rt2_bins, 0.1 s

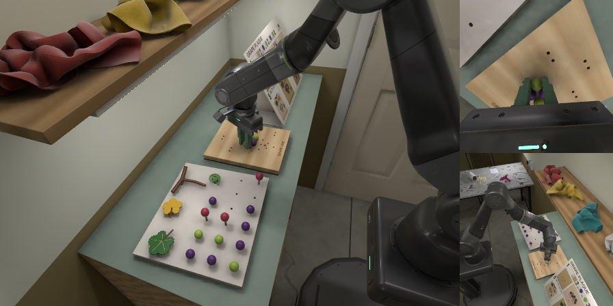R 567 -178 46, 0 0 -100, 88 -48 0, 19. Base. Camera 356 394 583, 31 -66 -69, -93 -37 -6

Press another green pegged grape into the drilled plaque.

0 128 128 128 128 128 128 187 128 128 128
